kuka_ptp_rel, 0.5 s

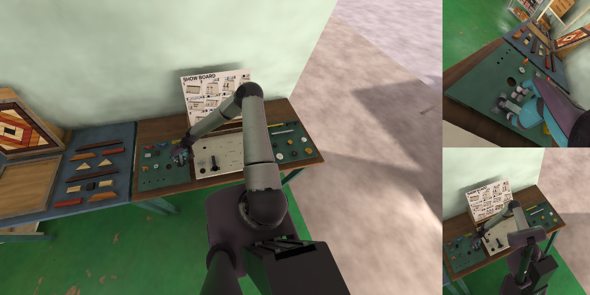R joints 7 77 42 93 -19 12 -68, 451 303 912, 0 0 -100, -1 100 0, 34, tips 15 22 124, 24 71 125, 6 71 125, -10 40 66, -21 39 59. Torso joints 883. Base. Head -12 60. Camera 8 141 1752, 49 -10 -87, -20 -98 0

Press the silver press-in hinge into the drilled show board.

PTP_REL {A1 -0.16, A2 1.23, A3 -0.25, A4 -0.73, A5 -0.33, A6 -0.35, A7 -0.40}
GRIP(23.8)
SET_thumb({thumb_x 0.2, thumb_y 7.5, thumb_z -1.1})
SET_index({index_x -1.2, index_y -5.5, index_z -1.1})
SET_middle({middle_x 0.0, middle_y -4.5, middle_z -1.1})
SET_little({little_x -0.3, little_y 0.0, little_z -1.0})
